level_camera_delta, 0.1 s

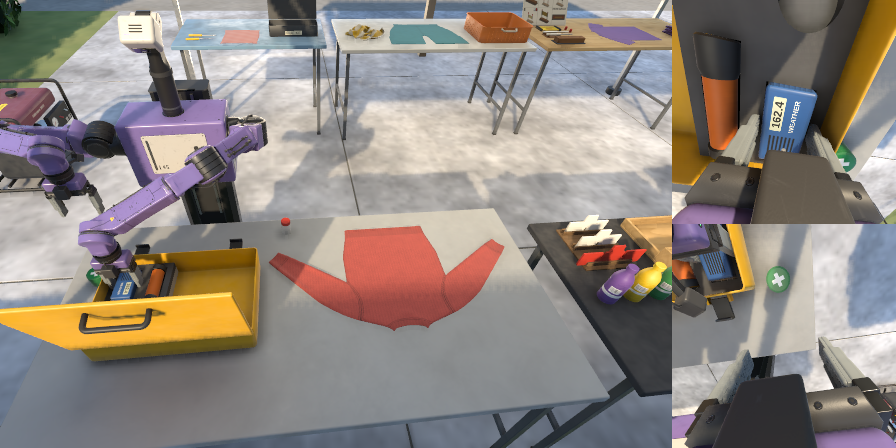R -748 777 831, 0 100 0, -99 0 -14, 94. L -611 930 679, 0 100 0, -99 0 -11, 68. Base. Camera 999, 2 70 71, 100 -3 0

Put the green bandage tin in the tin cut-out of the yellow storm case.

R500500500 L500481500 B500500500
